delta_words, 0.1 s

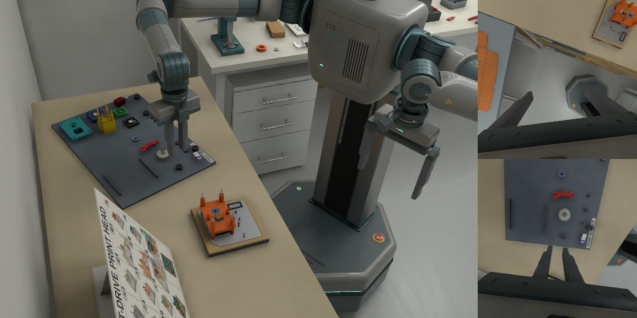R -135 930 1102, -1 100 0, 79 0 61, 26. L 375 792 859, 0 100 0, -74 0 67, 128. Base. Camera 1043, 3 66 75, 100 -4 0

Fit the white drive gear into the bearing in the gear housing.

R left 40 down 27 away 63 ccw 1 L left 1 tipaway 0 B500500500
